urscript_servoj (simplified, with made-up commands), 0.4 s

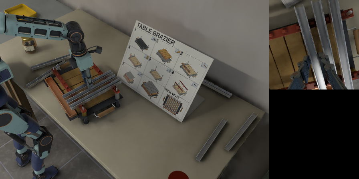R joints 105 51 67 98 -49 63 -13, 303 -444 129, 8 -1 -100, -19 -98 0, 25. Torso joints 417. Base. Camera -168 -1172 963, 51 47 -72, 68 -73 1
servoj([1.8294, 0.8818, 1.1752, 1.7106, -0.8607, 1.1009, -0.2200])
rq_move(209)
set_torso([0.417])
set_base([0.000, 0.000, 0.0000])

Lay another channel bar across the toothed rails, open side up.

servoj([1.8507, 0.8596, 1.2177, 1.7134, -0.8426, 1.1339, -0.2182])
